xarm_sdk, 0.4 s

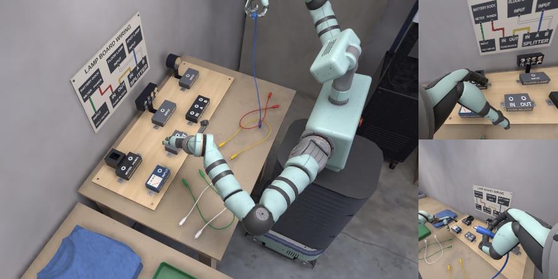R 421 -86 1377, -19 67 -72, 96 26 -1, 1, tips 16 29 89, 15 47 92, 5 38 53. L 518 332 1080, 23 -52 -82, -91 -41 0, 81, tips 13 10 103, 18 -89 104, 3 -89 105. Base. Camera 91 931 2120, 26 -51 -82, -89 -45 0
right.set_servo_cartesian([421.5, -86.0, 1377.4, -179.6, -43.9, 105.1])
right.set_gripper_position(6)
right.move_thumb(15.8, 29.4, 89.3)
right.move_index(15.4, 47.0, 91.9)
right.move_middle(5.4, 38.2, 52.6)
left.set_servo_cartesian([517.6, 331.9, 1079.9, 180.0, -34.6, -65.7])
left.set_gripper_position(850)
left.move_thumb(12.7, 10.3, 103.3)
left.move_index(17.8, -89.0, 104.3)
left.move_middle(3.4, -89.5, 105.3)
base.move(0.0, 0.0, 0.0)

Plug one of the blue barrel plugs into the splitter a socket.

right.set_servo_cartesian([422.4, -86.8, 1397.9, -179.9, -43.9, 104.9])
right.set_gripper_position(0)
right.move_thumb(20.0, 56.9, 66.4)
right.move_index(23.4, 19.7, 64.0)
right.move_middle(5.3, 38.2, 53.1)
left.set_servo_cartesian([517.6, 331.8, 1079.9, 180.0, -34.5, -65.7])
base.move(-0.1, 0.1, 0.0)
